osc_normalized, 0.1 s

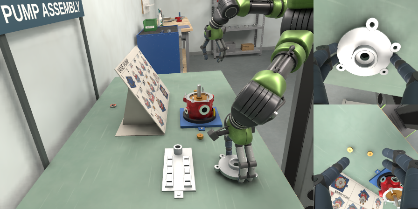R 285 -202 1037, 0 0 -100, -80 59 0, 60, tips 0 -39 145, 12 38 146, -12 38 147. L 239 376 873, 0 -1 -100, 29 -96 0, 90, tips 0 52 145, 12 -55 147, -12 -54 146. Base. Camera 328 933 1319, 20 -89 -41, -98 -18 -9

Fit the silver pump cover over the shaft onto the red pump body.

[0.000, 0.000, 0.000, 0.000, 0.000, 0.000, 0.05, 0.000, 0.000, 0.000, 0.000, 0.000, 0.000, 0.000, 0.000, 0.000, 0.001, 0.001, 0.008, 0.000, 0.000, 0.000, -0.20, 0.000, 0.000, 0.000, 0.000, 0.000, 0.000, 0.000, 0.000, 0.000, 0.000, 0.000, 0.000]
